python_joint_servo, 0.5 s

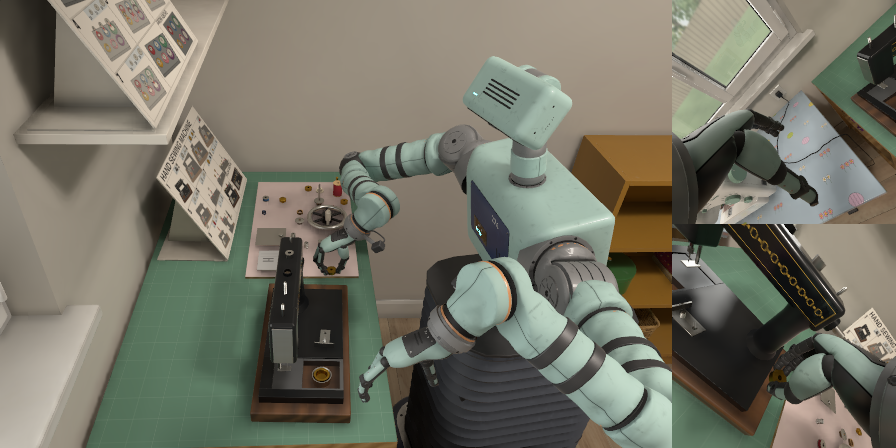R joints 58 48 -53 139 89 -145 149, 416 -133 128, 0 -1 -100, 98 -19 1, 16, tips 13 25 104, 20 53 105, 5 55 105. L joints 15 93 31 125 122 -106 74, 413 363 343, 0 0 -100, -100 0 0, 81, tips 13 10 103, 18 -89 104, 3 -90 105. Torso joints 189. Base. Camera 604 809 966, -16 -79 -59, -98 18 3
right.servo_j([1.007, 0.837, -0.926, 2.419, 1.559, -2.538, 2.597])
right.gripper.move(0.016)
right.move_thumb(0.013, 0.025, 0.104)
right.move_index(0.020, 0.053, 0.105)
right.move_middle(0.005, 0.055, 0.105)
left.servo_j([0.256, 1.627, 0.541, 2.188, 2.129, -1.858, 1.297])
left.gripper.move(0.081)
left.move_thumb(0.013, 0.010, 0.103)
left.move_index(0.018, -0.089, 0.104)
left.move_middle(0.003, -0.090, 0.105)
torso.move(0.189)
base.move(0.000, 0.000, 0.000)

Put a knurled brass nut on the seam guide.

right.servo_j([1.428, 0.569, -1.320, 2.093, 1.631, -2.402, 2.916])
right.gripper.move(0.001)
right.move_thumb(0.014, 0.036, 0.101)
right.move_index(0.019, 0.047, 0.104)
right.move_middle(0.005, 0.049, 0.103)
left.servo_j([0.255, 1.627, 0.545, 2.189, 2.131, -1.860, 1.299])
